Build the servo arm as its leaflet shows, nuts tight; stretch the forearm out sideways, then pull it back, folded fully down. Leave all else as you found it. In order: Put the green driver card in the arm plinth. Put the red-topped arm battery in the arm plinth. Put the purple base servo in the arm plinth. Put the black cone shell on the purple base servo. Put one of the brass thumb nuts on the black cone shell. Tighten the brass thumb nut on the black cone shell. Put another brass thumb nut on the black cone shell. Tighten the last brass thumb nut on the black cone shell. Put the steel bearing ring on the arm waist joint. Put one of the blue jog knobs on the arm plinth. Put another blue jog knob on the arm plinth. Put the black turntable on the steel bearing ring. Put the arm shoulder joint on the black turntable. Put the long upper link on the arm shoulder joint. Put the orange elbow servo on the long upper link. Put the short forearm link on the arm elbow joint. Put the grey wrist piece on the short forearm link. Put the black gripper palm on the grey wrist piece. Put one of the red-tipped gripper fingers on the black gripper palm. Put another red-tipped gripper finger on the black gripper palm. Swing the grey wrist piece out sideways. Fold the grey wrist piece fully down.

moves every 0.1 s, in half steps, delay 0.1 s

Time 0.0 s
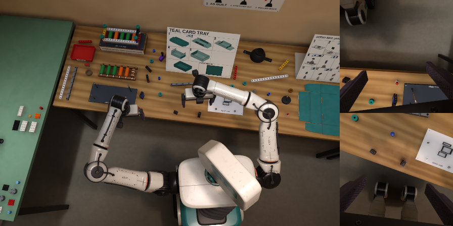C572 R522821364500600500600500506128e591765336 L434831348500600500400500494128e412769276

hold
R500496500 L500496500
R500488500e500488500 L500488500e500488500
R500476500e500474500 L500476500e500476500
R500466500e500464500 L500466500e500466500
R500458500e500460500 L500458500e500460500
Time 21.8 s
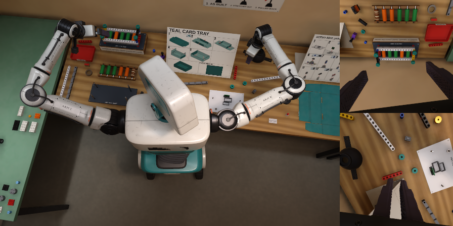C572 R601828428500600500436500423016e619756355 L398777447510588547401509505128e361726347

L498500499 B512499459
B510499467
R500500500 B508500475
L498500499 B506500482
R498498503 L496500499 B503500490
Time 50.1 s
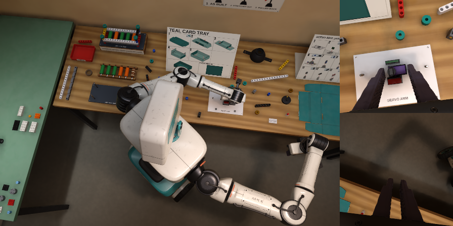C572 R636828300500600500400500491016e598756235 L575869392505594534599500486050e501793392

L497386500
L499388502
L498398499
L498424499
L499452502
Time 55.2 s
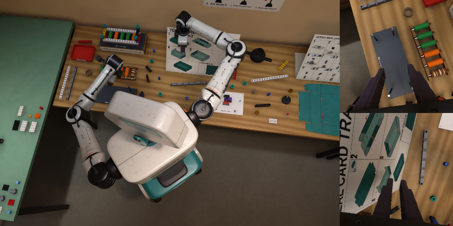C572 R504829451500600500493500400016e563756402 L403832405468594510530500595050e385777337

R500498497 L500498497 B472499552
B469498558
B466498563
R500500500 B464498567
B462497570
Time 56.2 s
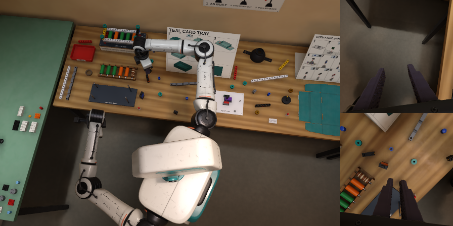C572 R450828413500600500546500411016e524756402 L387832320467594492476499597050e408777251

B456497582
B456496581
B457496580
B458497578
B460498575
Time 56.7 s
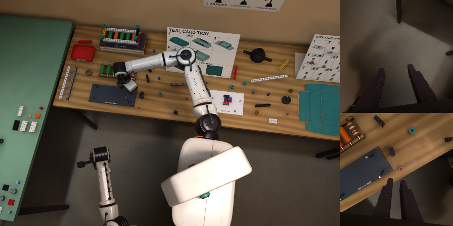C572 R432828383500600500569500428016e508756395 L398832277471594484450499586050e434777220

B461498572
B463497568
B465498564
B468498559
B471498554
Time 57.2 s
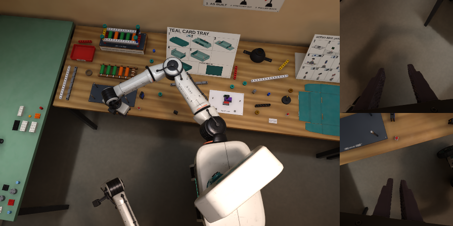C572 R423828352500600500586500449016e493756383 L419832241476594476428499570050e470777194

R499500502 L499500502 B474499548
B477500542
R502500501 B481500536
B485499529
L499502502 B489499521
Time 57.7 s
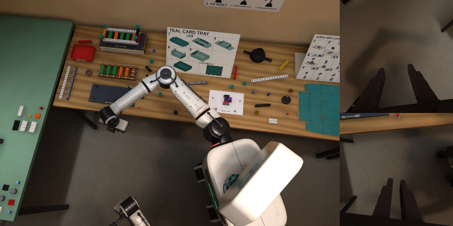C572 R423828332500600500593500464016e486756373 L436832221480594473418499557050e496777183

R498502503500500500500 B492500514
L499500502 B496500507
B497500499
L499500502 B492500488
R502500501 B483501476
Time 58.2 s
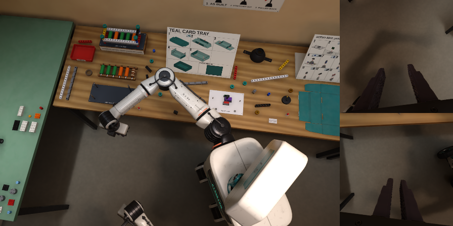C572 R424829330500600500594500466016e487756373 L440832220481594472417500555050e503777183

R505498504 B474501465
R505498504 B467501455
R502498504 L500498503 B461502446
B456503438
L502498501 B452503432
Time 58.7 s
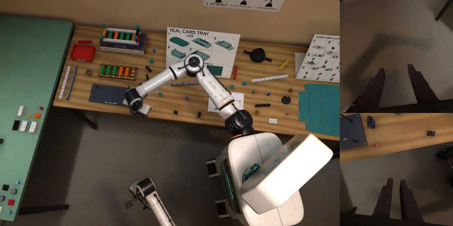C572 R454829357500600500587500451016e516756387 L451832246477594475426500568050e507777197

B450503428
R502500501 B448504425
L500500500 B447504425
B448503426
B451503430
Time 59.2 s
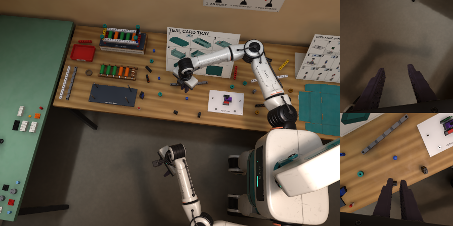C572 R514828391500600500570500429016e581756402 L480832285471594483448500586050e519777223

B455503435
B459503441
B465502449
R498500499 B471501460
R496502499 B479500471
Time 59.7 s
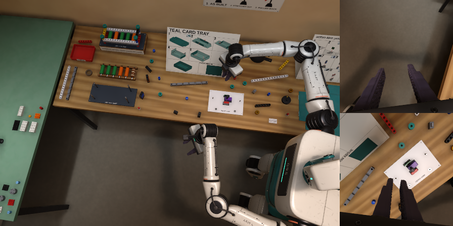C572 R567828406499600500552500415016e639756400 L510831310467594490469500595050e535777241

L497502498 B487500481
R496500499
R496500499 L497502498
hold
hold
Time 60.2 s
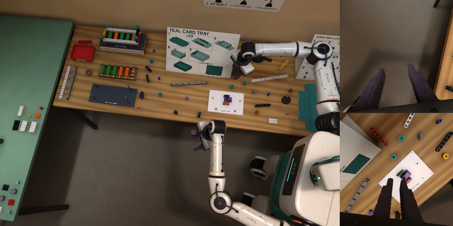C572 R577828407500600500548500412016e652756397 L516832313467594491474500596050e539777245

hold
hold
hold
R511508513502508501540
R527518527503520502540
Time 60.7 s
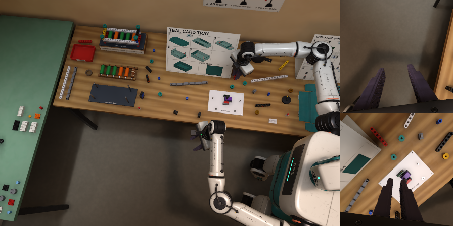C572 R578829407500600500547500412016e652756397 L517832314467594492474500596050e539777245

R546532548505534506540
R561542566509546509540
R572548574509552511540
R574550578508556513540
R576552579508556513540
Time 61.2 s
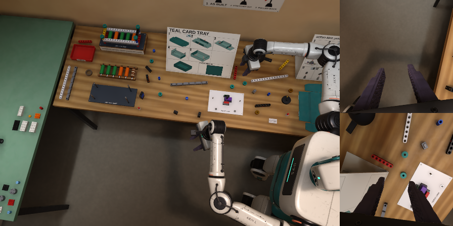C572 R594839423494600508509508401063e667761397 L517832314467594492474500597050e539777245

R576552582507556515540
R577552581505556516524
R577550581505556516500
R576550579504556518500
R574550578503554520500
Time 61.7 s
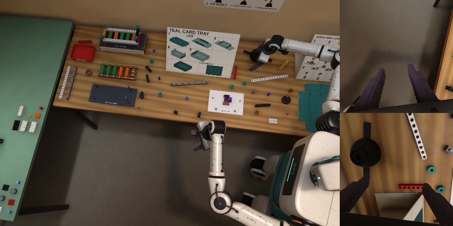C572 R615854445486597518454510412116e682764392 L517832314467594492474500597050e539777245

R573550577503552520500
R566544572503548520500
R550532554502536514500
R531520532501522508500
R513510517501510506500
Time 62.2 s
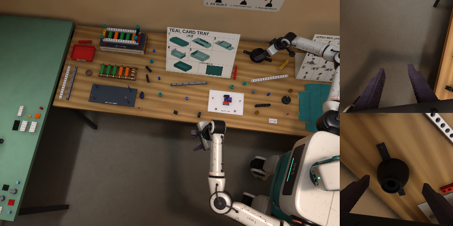C572 R633865463480594527421501439116e684765391 L517832314467594492474500597050e539777245

hold
hold
hold
hold
R499510502
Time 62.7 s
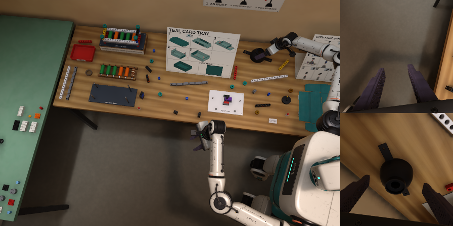C572 R634866465480594528419500441116e684765392 L517832314467594491474500597050e539777245

R495524506
R491544513
R487558518501500498500
R487558518
R489550515
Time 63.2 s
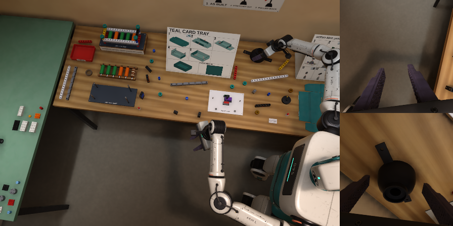C572 R631877468480594528419500441116e675768395 L517832314467594492474500597050e539777245

R493534510
R496518505500500500473
hold
R499502502
hold
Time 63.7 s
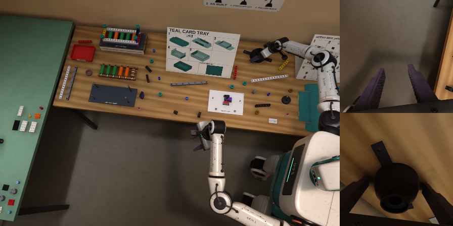C572 R630883469480594528419500441115e666773396 L517832314467594492474500597050e539777245

R500500500
hold
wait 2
R500486500
R498468499
R497448493
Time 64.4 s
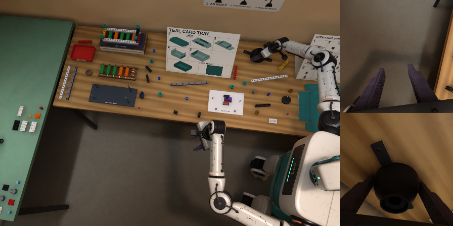C572 R630881470480594528419501441098e668771396 L517832314467594491474500597050e539777245

R496434485500498500500
R489440457500496500500
R477456429500494500500
R467468409500492500500
R463478397497492500500
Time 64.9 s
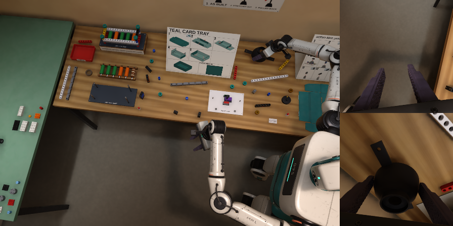C572 R626867458480594528421501438098e686765391 L517832314467594491474500596050e539777245

R464484390497492500500
R463486387498490499500e531500481
R456484390498490499500e521504488
R450484395497490500500
R437486406497490500500
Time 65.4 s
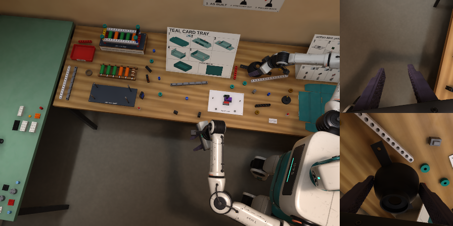C572 R615861428478594526427501432098e693765387 L517832314467594491474500596050e539777245

R422484417497490500500
R412484424498490499500
R407484428500490500500
R406484429500490500500
R407484430499490502500e411500524
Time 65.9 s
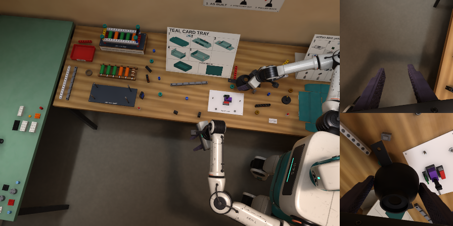C572 R594857408475594524433501426098e680765393 L517832314467594491474500596050e539777245

R418494439499492502500e411496517
R432508451500494500500
R457536467500496500500
R477560484
R492572494499498502500
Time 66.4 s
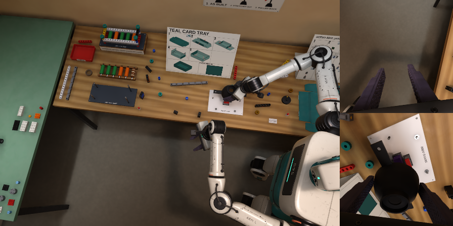C572 R573861393474594522438501422098e655767398 L517832313467594491474500597050e539777245

R498572499
R502556501
R503534500
R503516500
hold
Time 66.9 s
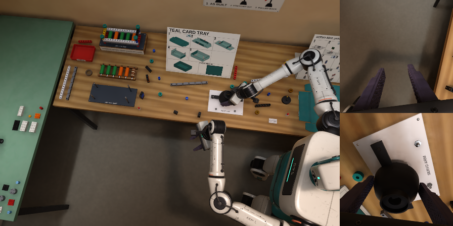C572 R573875393474594521438501421098e651771397 L517832314467594492474500597050e539777245

hold
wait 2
R499502502
R499508502
R500512500
R500514500
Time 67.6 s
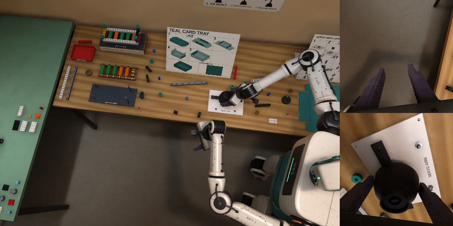C572 R573877393474594521438501421098e650772397 L517832314467594491474500597050e539777245

R500514500
R500514500
R500514500
R500512500
R500508500
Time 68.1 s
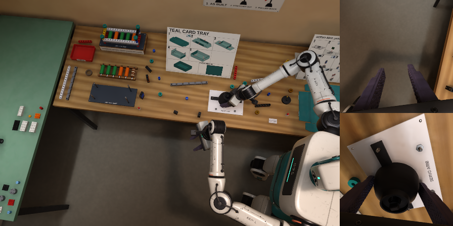C572 R573881393474594521438501421098e649773397 L517832314467594492474500597050e539777245

hold
hold
R500500500
R499498502502500501512
Re493494500
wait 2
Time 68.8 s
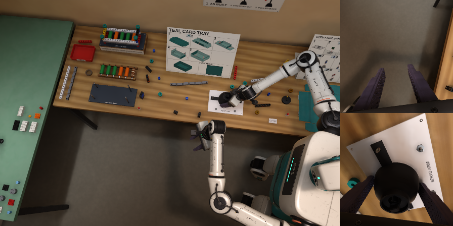C572 R573882393473594522438501421098e648773397 L517832314467594491474500597050e539777245

hold
hold
R500498500
R500486500
R503472500
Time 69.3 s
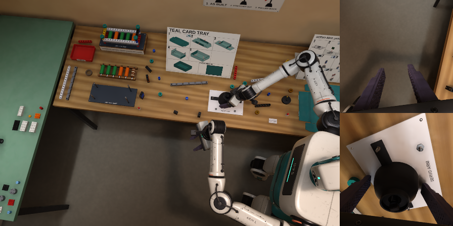C572 R572881393473594522438501421110e648773397 L517832314467594491474500597050e539777245

R504454498500498497500
R511442495501492496500
R532452483503476490500
R556474474504458481500
R580496464502440474500
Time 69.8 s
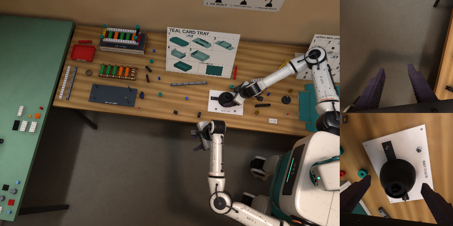C572 R578869390476595520450505414110e655768397 L517832314467594492474500597050e539777245

R596512456501428471460
R604520452498422472460
R602520451495420472460
R601518452493422475500
R593516456492428480460
